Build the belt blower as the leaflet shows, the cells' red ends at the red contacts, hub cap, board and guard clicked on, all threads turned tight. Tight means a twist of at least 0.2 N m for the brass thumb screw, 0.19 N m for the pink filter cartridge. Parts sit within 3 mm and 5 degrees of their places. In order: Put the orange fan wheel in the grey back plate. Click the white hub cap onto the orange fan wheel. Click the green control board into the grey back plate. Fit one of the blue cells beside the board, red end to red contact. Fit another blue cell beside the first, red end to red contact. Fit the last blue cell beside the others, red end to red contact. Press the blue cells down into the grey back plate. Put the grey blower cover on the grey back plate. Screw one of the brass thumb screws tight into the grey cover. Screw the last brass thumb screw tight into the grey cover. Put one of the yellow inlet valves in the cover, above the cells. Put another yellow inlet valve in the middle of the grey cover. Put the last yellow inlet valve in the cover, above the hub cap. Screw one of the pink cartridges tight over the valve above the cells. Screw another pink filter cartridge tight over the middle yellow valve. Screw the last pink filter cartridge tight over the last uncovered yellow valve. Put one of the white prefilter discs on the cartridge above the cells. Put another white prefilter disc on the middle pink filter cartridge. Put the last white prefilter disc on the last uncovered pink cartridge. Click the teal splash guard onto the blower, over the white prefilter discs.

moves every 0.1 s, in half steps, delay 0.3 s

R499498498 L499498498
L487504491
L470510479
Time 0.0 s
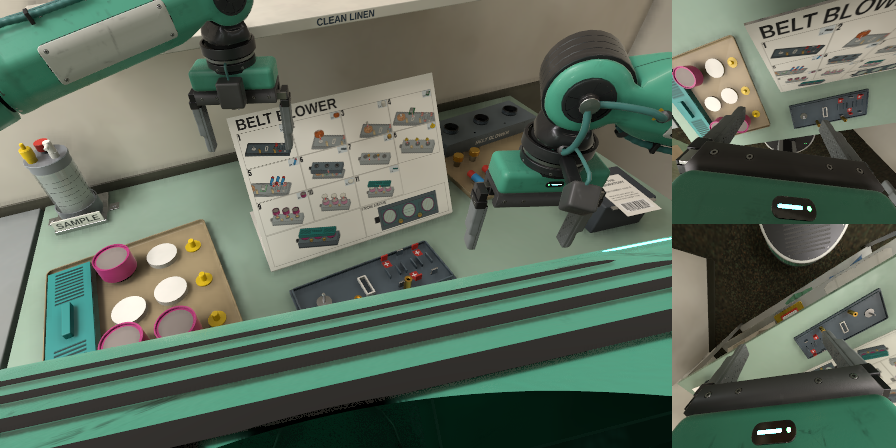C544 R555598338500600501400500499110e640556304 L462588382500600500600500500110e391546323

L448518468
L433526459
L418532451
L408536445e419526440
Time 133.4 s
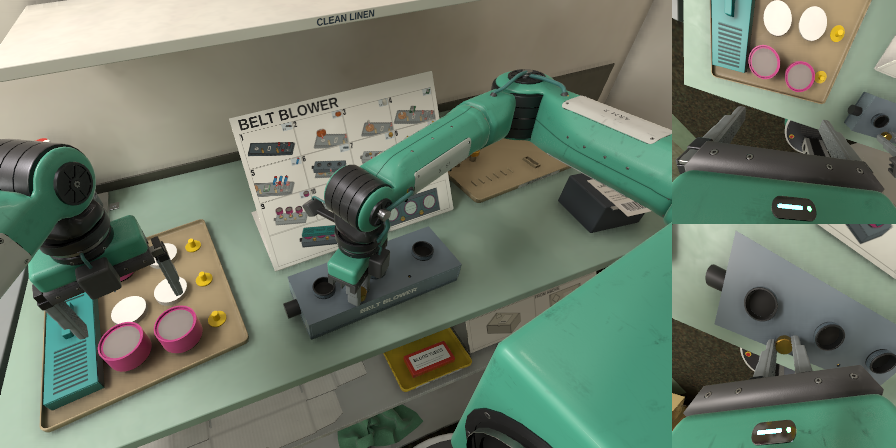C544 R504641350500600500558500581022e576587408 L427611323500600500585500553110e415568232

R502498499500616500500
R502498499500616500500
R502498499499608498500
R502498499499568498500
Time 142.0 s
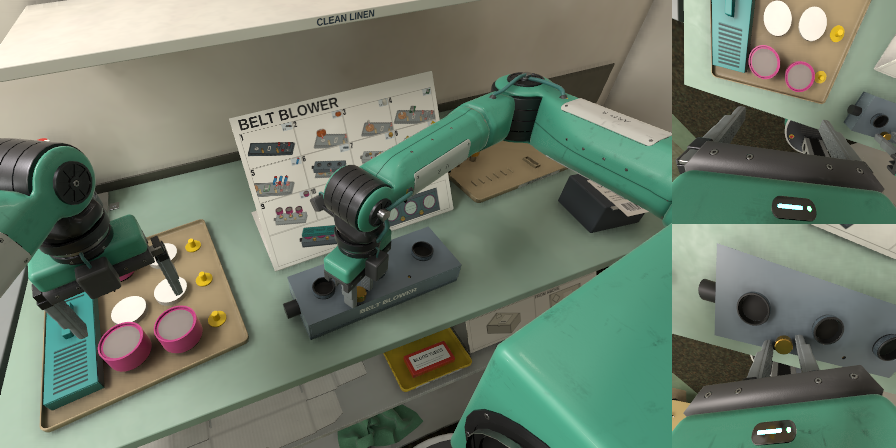C544 R504641350500600500563500577034e576588408 L427611323500600500585500553110e415568233

R587468533500468500500
R603474556498454501500
R607480572498442501500
R606484584500434500500
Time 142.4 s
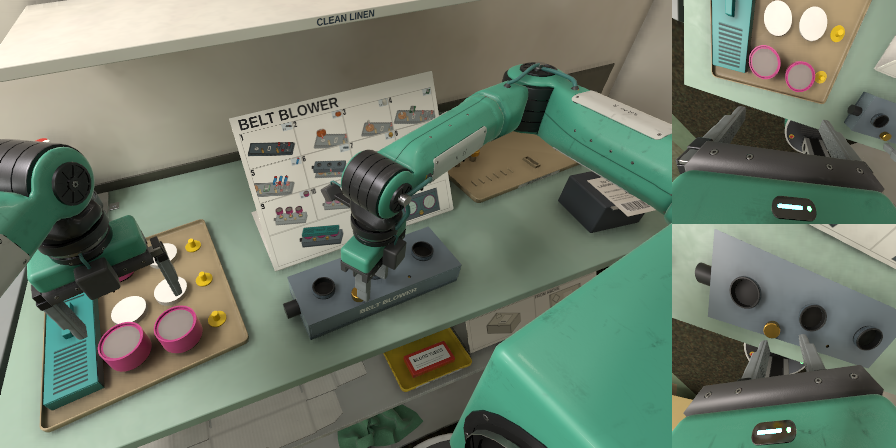C544 R512635352499600501556500583044e581585410 L427611323500600500585500553110e415568233

R598484590500428500500
R592486597500422500500
R591490602500418500500
R588492606502414499500e630494483
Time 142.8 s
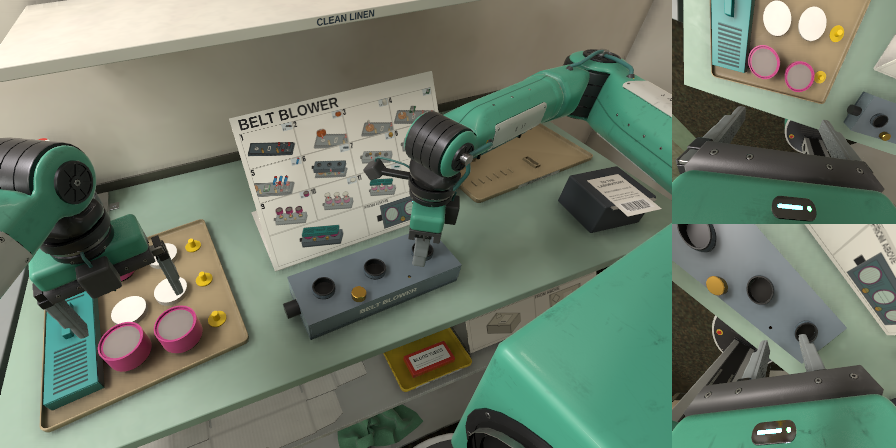C544 R534631367499600500516500599044e608583417 L427611323500600500585500553110e415568232

R582494607502414499500e618494477
R576496610500412500500e598498472
R574498613500410500500
R568500616502412499500
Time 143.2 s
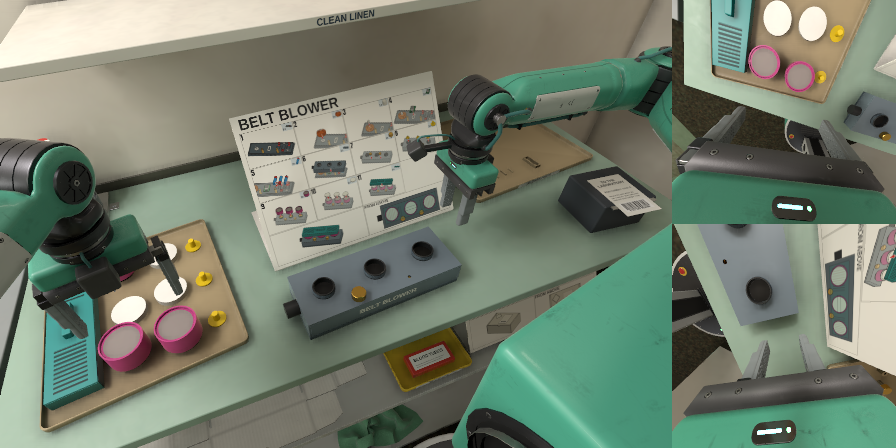C544 R552629389499600500457500590044e638583416 L427611323500600500585500553110e415568232

R566504617502414499500
R561504619500416500500
R555508620501420502500
R549512623503424501500
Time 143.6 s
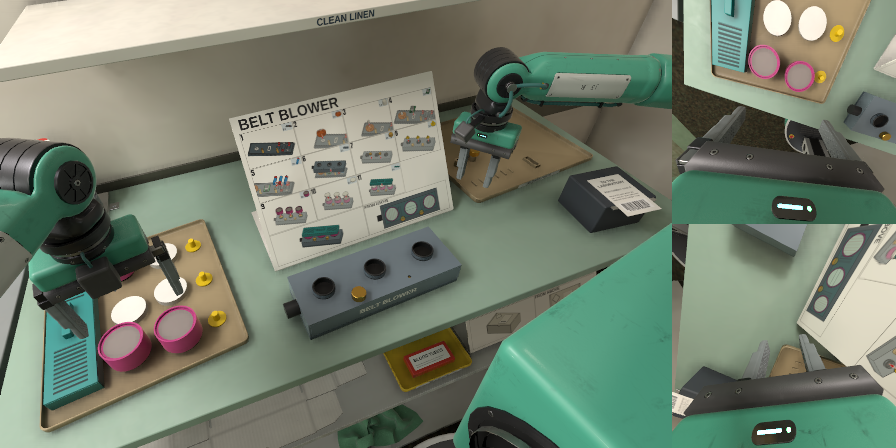C544 R566629413500600500412500548044e657583410 L427611323500600500585500553110e415568232

R545516623503430501500
R533522617502440499500
R524530607502450499500
R509536582503464501500e468504516
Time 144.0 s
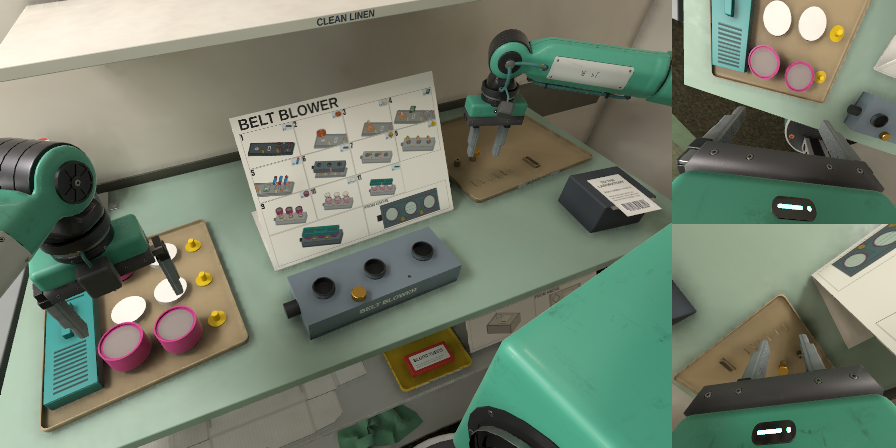C544 R578631439499600499400499494044e664584407 L427611323500600500585500553110e415568232

R502536559503474501500
R496522529503486501500
hold
R499500498
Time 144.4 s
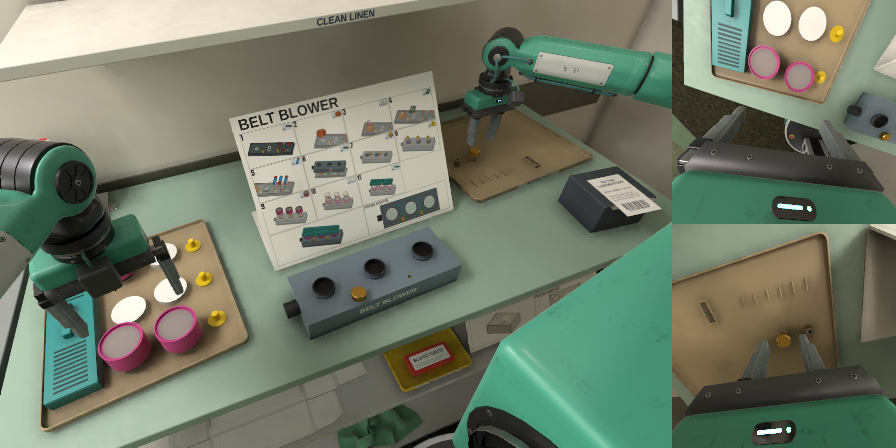C544 R582638459499600499407499462044e661585408 L427611323500600500585500553110e415568232

hold
hold
hold
R499498498
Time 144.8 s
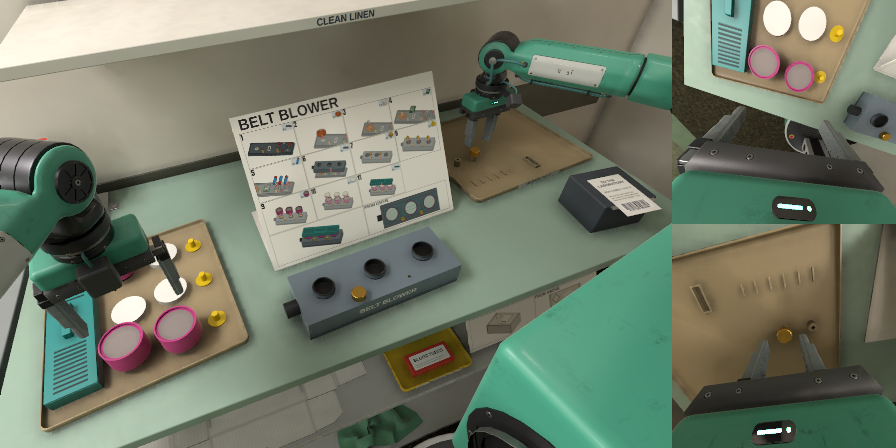C544 R582640462499600500409499459044e659586409 L427611323500600500585500553110e415568232

R496498497
hold
hold
hold
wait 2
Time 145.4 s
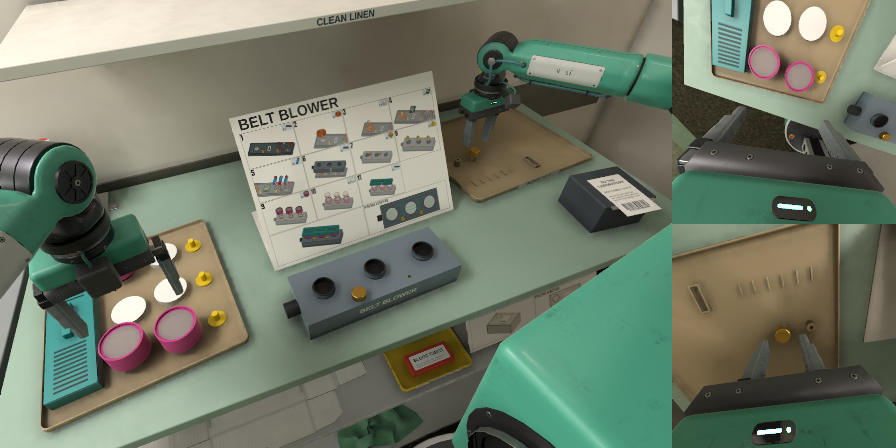C544 R581640462499600500409499459044e658586409 L427611323500600500585500553110e415568232

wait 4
R504498498
hold
hold
hold
R501516497
R503532496499500498500
R504538498
R502530499
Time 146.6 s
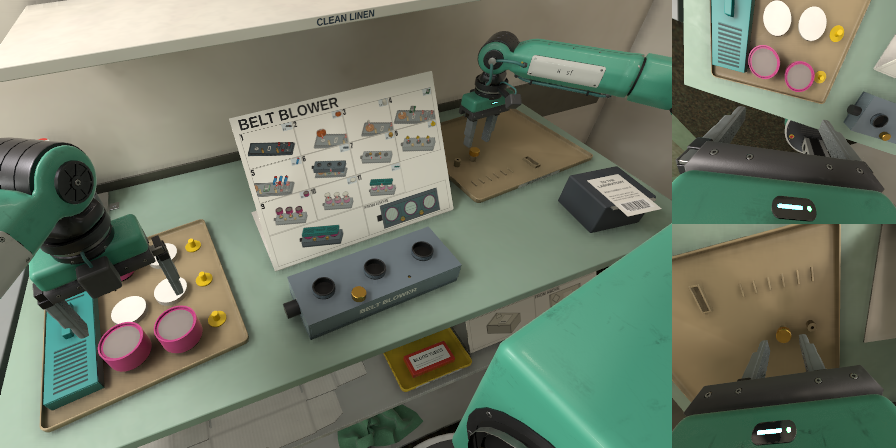C544 R582640462499600500409499459044e659586409 L427611323500600500585500553110e415568232

R501518497
R501504497
hold
hold
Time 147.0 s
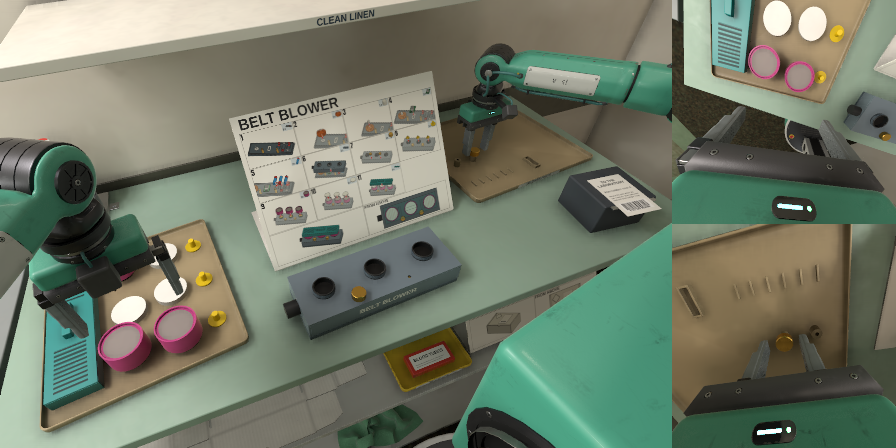C544 R582646462500600499409500459044e658588409 L427611323500600500585500553110e415568232

R502498499500500500460
R502498499500500500460
R501498497500500500460
R501498497500500500476
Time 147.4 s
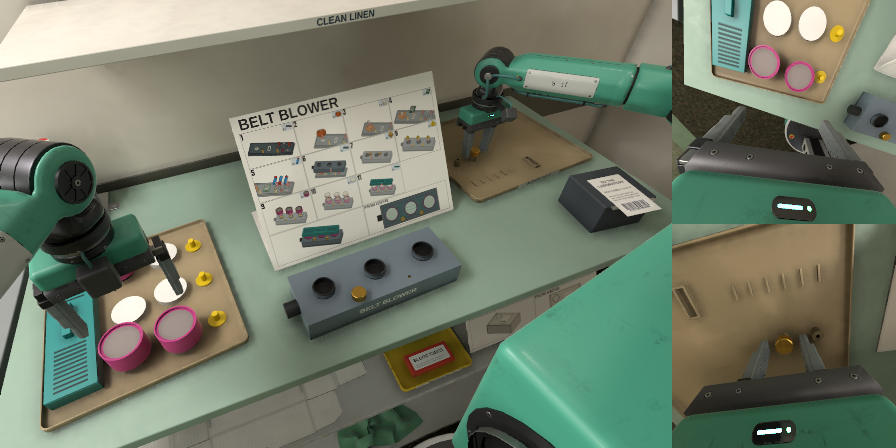C544 R582647461500600500409500459044e658588409 L427611323500600500585500553110e415568232

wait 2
R500486500
R500466500
R500448482501496502500
R503440452501488502500
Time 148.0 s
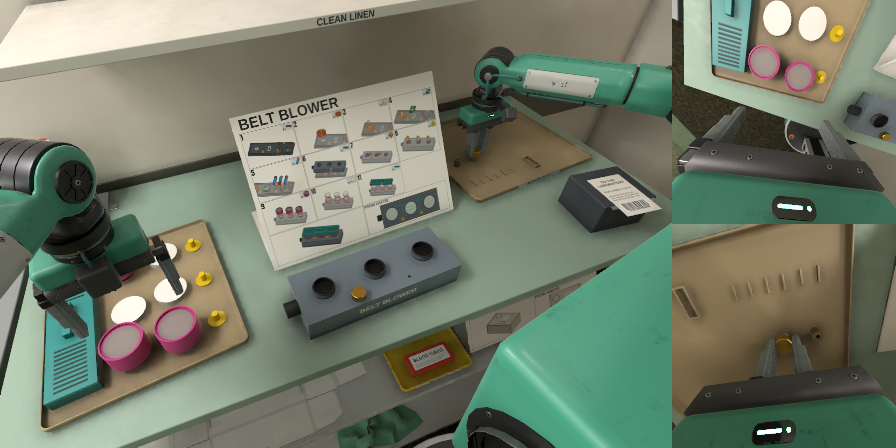C544 R582647461500600499409500459023e658588409 L427611323500600500585500553110e415568232

R502440419502480499500
R493444392500470500500
R483454375498462501500
R474462370497456499500
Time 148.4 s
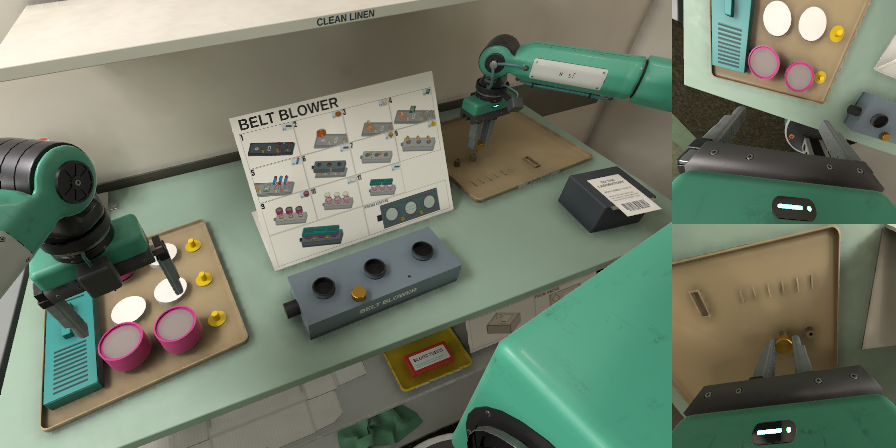C544 R582639457500600500411500455023e661586408 L427611323500600500585500553110e415568232

R464466368497452499500e497486504
R457472367497448499500
R452476370498444501500
R447480370498442501500
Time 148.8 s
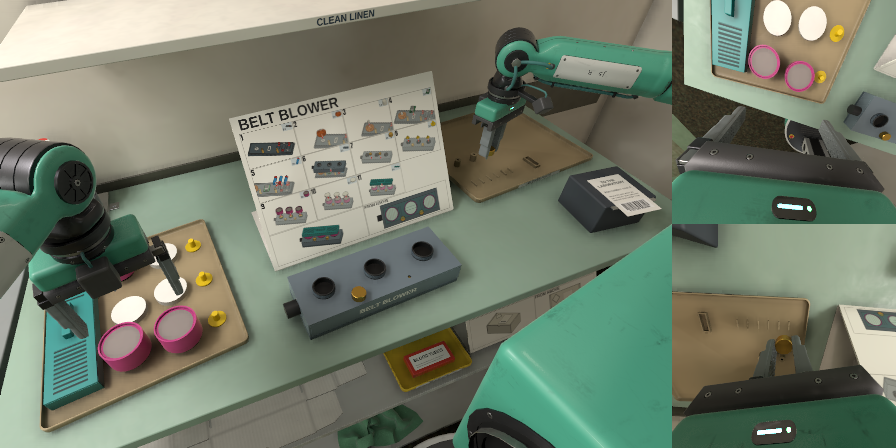C544 R580630437500600501422500437023e667583405 L427611323500600500585500553110e415568232

R443484374498442501500
R436488375498442501500e412494534
R428492377498444501500e391490536
R423496380498446501500e376490534
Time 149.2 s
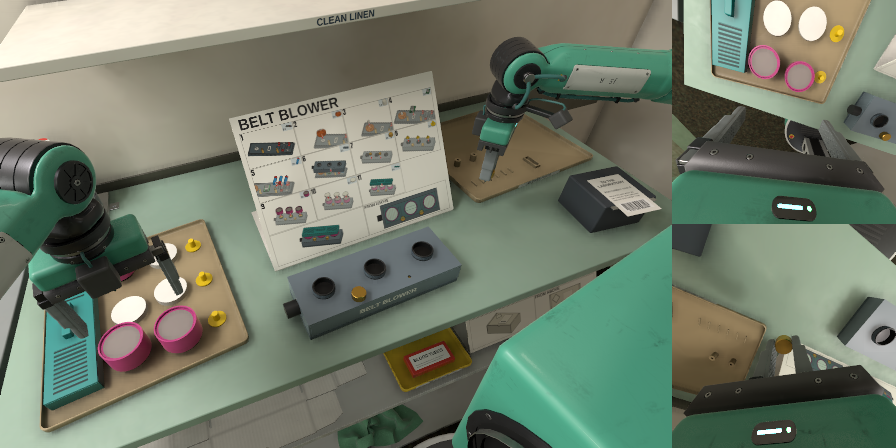C544 R571625409500600501451500413023e661581408 L427611323500600500585500553110e415569233

R417502387498448501500
R409508393500450500500
R406518408498456501500
R405532429498462501500
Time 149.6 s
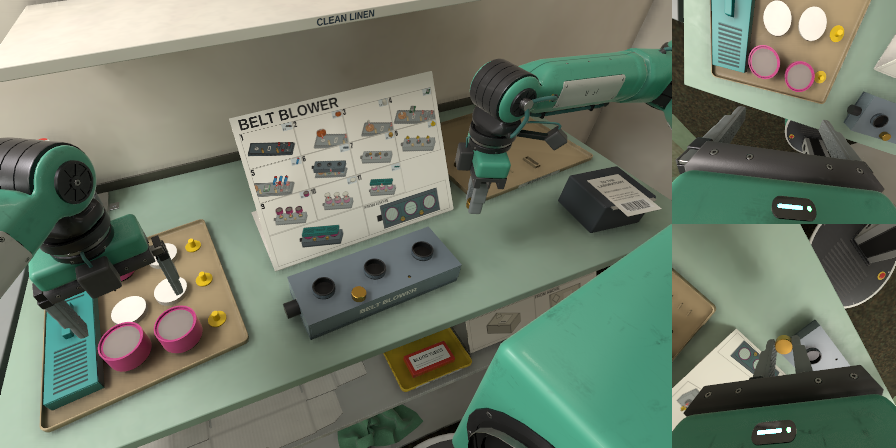C544 R555623381500600500495500400023e640579415 L427611323500600500585500553110e415568233

R418542456499472503500
R440550483501482502500
R469542500501490502500
R488522504
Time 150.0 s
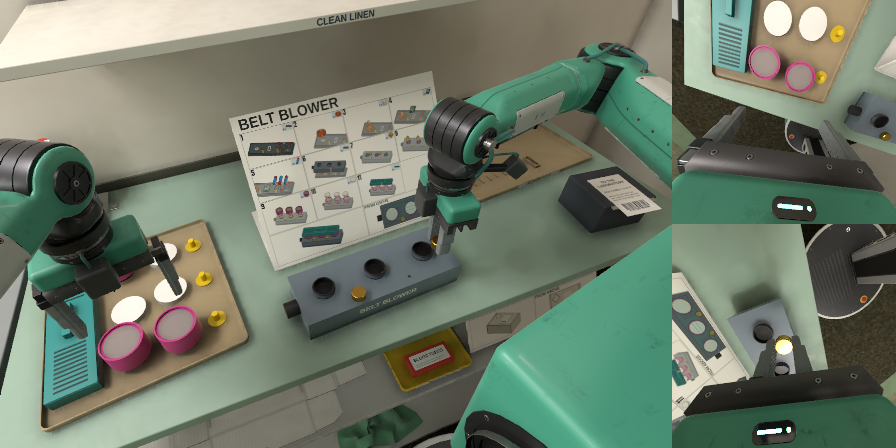C544 R536627362501600500527500404023e609581417 L427611323500600500585500553110e415569233

hold
hold
hold
hold
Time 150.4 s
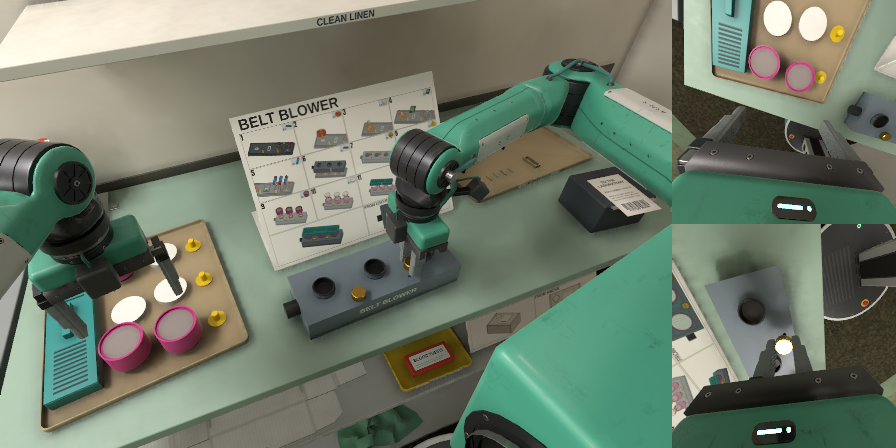C544 R527635360500600500536500407023e600586416 L427611323500600500585500553110e415569233

hold
hold
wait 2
R504500500
hold
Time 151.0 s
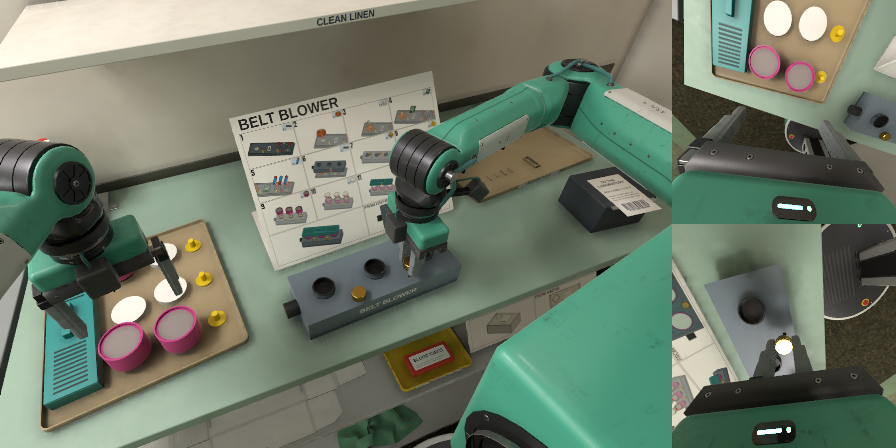C544 R527635360500600500536500407023e600586416 L427611323500600500585500553110e415569233

R504498500
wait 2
R502500499
R504504498
R505506497
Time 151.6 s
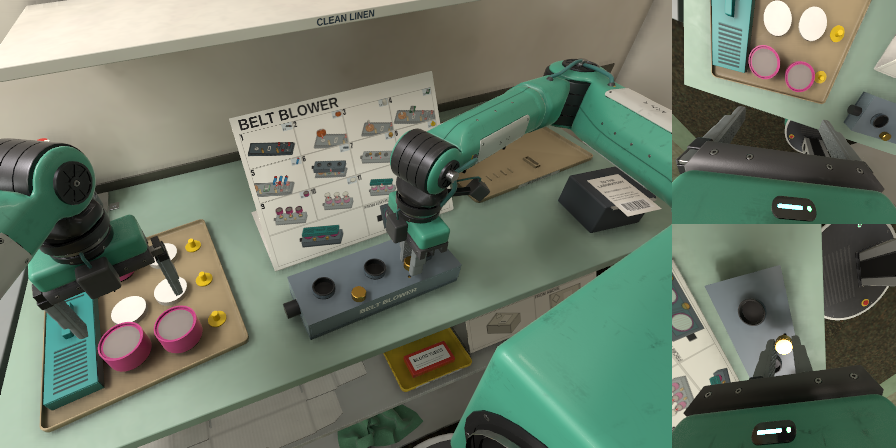C544 R527635360500600500536500407023e600586416 L427611323500600500585500553110e415569233

R505508497
R504510498498500501500
R503510501
R503510501
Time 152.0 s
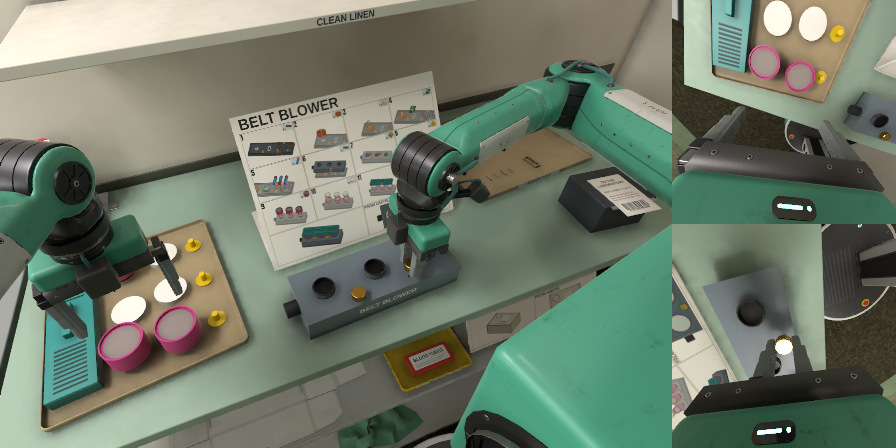C544 R527636360500600500536500407023e600587416 L427611323500600500585500553110e415569233

R503510501
R504510498
R504510500
R504510500
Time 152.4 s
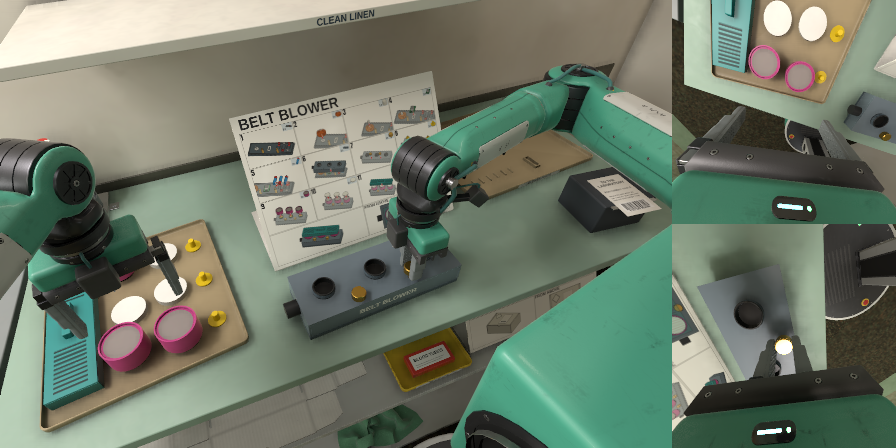C544 R527638360500600499536499407023e601588416 L427611323500600500585500553110e415569233

hold
hold
hold
hold
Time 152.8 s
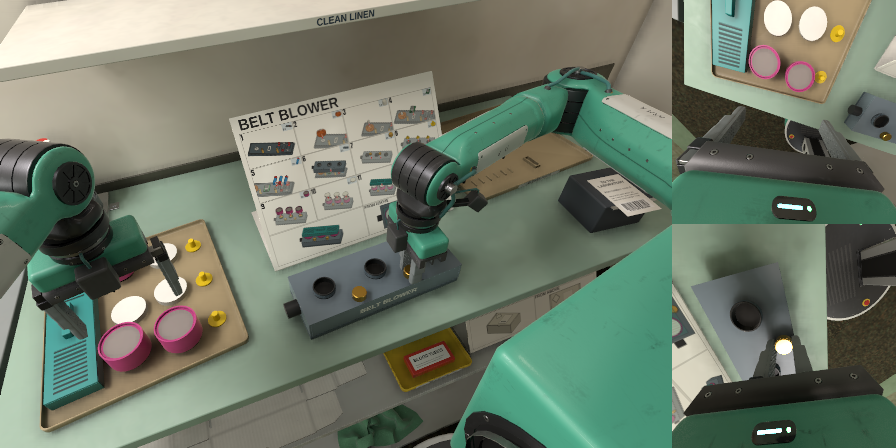C544 R527640360500600499536500407023e601590416 L427611323500600500585500553110e415569233

R502498499500548500500
R502498499500596500500
R502500499499620498500e499506498
R502500499499620498500
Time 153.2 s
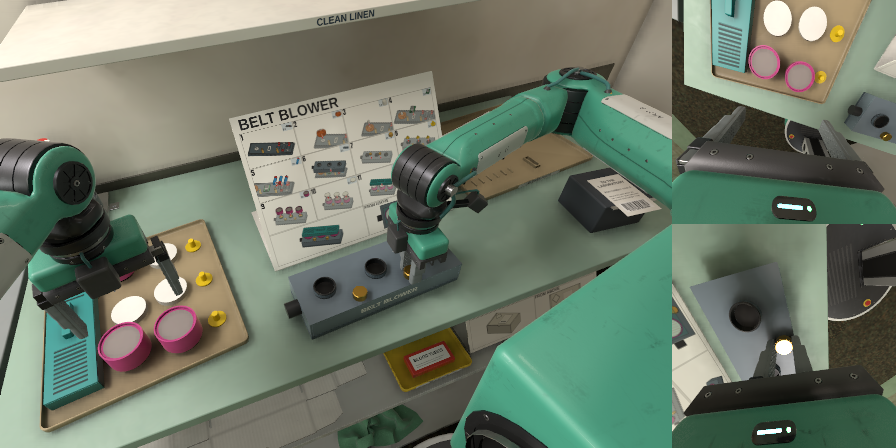C544 R527641360500600500536500407023e601590416 L427611323500600500585500553110e415569233

R502500499499622498500
R502500499500622500500
R504500498502622499500
R504500498499622498500
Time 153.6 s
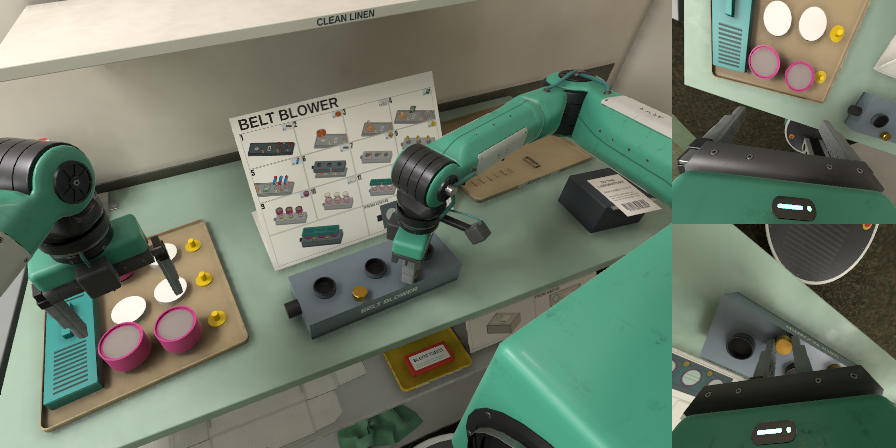C544 R527641360500600500451500413023e601591416 L427611323500600500585500553110e415568232

R504500498499624498500
R502500499501622497500
R502500499501622497500e495506498
R502500499501622497500
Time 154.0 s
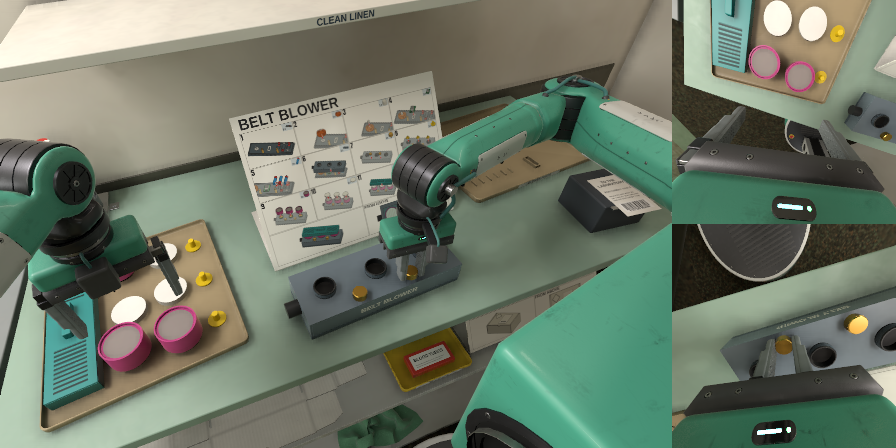C544 R527641360500600500402500482023e601593415 L427611323500600500585500553110e415568232

R504500498501622497500
R504500498499622498500
R504500498499620498500
R504500498499622498500
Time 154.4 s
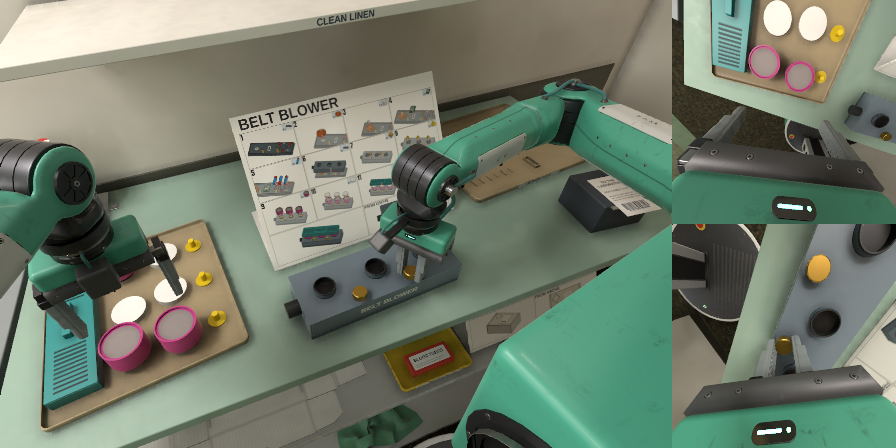C544 R527641360500600500424500565023e601595415 L427611323500600500585500553110e415568232

R504500498499622498500
R504500498499624498500
R504500498499620498500
R504500498499622498500
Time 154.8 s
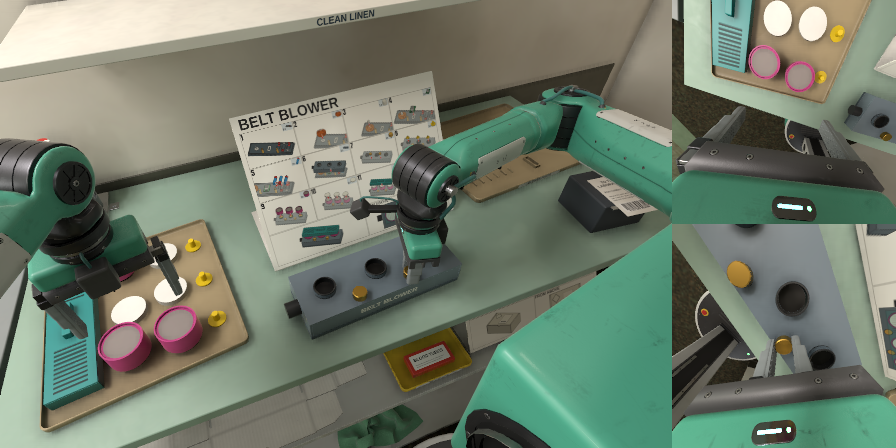C544 R527641360499600500501500600023e601598415 L427611323500600500585500553110e415568232

R504500498499622498500e502486504
R504500498499620498500e500474504
R504500498499620498500
R502500499499622498500
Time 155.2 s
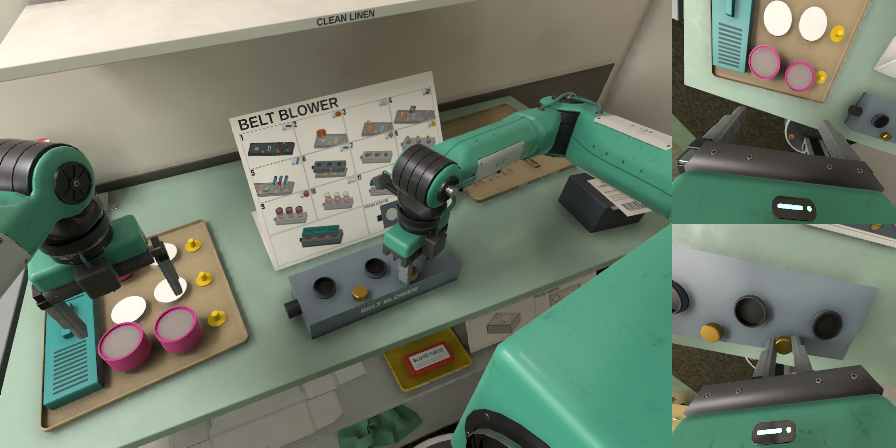C544 R527641360499600500578500562023e601601414 L427611323500600500585500553110e415568232

R502500499499622498500
R502500499499614498500
R504500498499574498500
R504500498499528498500
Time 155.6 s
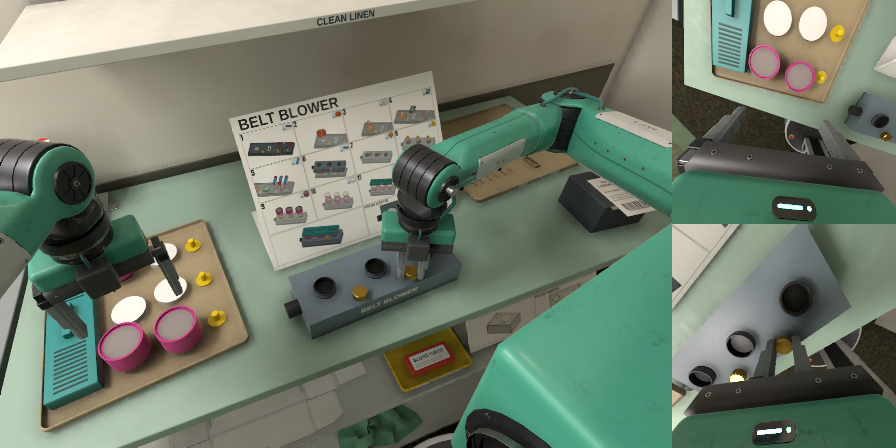C544 R527641360499600500598501480023e601599414 L427611323500600500585500553110e415568232

hold
hold
R502500499499454498511
R502500499500408500500e496484502
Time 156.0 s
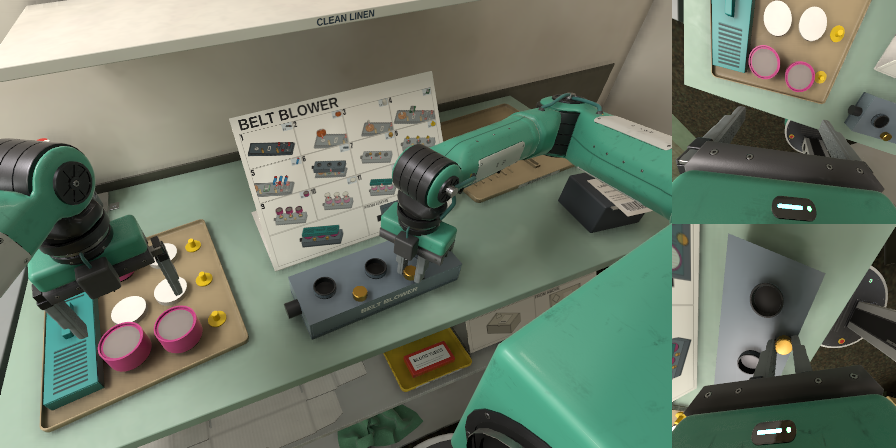C544 R527641360499600500580501440022e601601414 L427611323500600500585500553110e415568232

R502500499500386500500
R504498498500384500500
R502498499498386501500
R502498499498384501500
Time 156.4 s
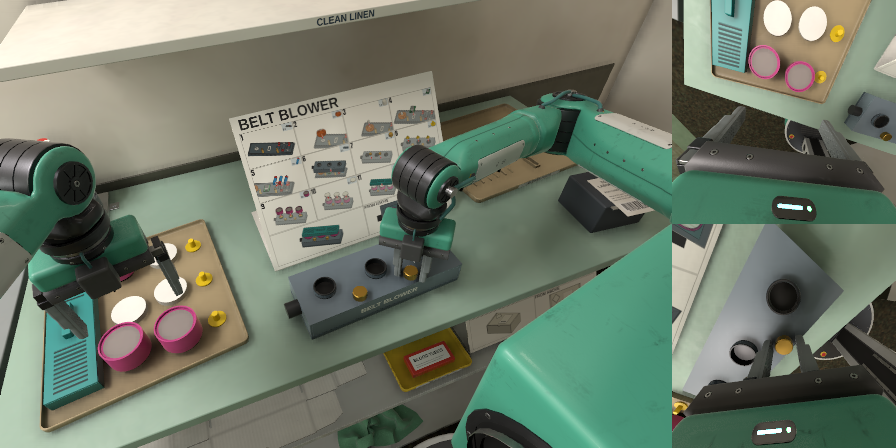C544 R527641360499600500598501478033e601600414 L427611323500600500585500553110e415568232

R503498501500384500500
R504498500501384502500
R502498499499386503500
R502498499498384501500
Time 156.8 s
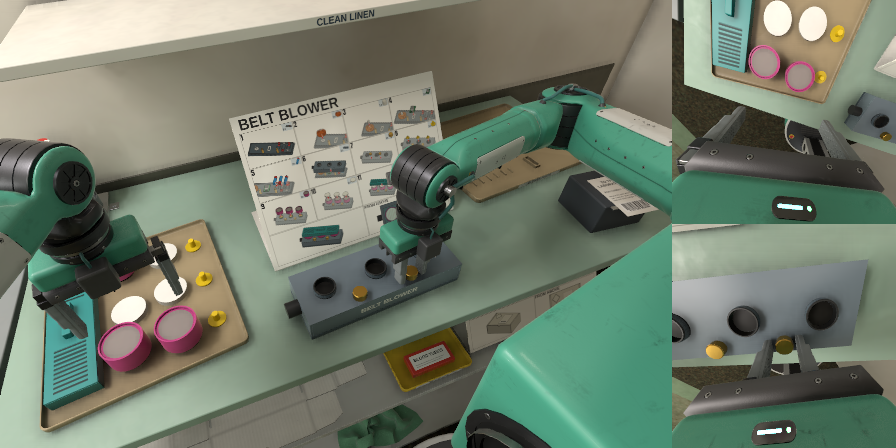C544 R527641360500600499587500549033e601597415 L427611323500600500585500553110e415568232

R502498499500386500500e496484502
R502500499501386502500
R504500498499386503500
R504498500498384501500
